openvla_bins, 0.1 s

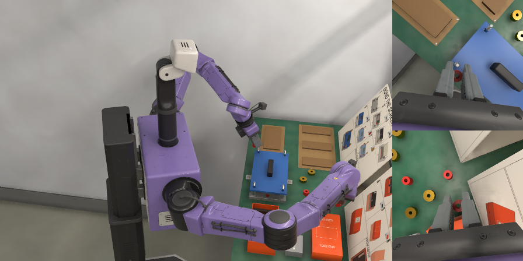R 498 244 1794, 15 49 86, 94 20 -27, 19. L 236 46 2006, 39 64 66, 36 55 -75, 18. Base. Camera 1325, 0 -81 -59

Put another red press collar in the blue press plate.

116 120 128 128 136 134 1 128 128 128 128 128 128 1 128 128 128
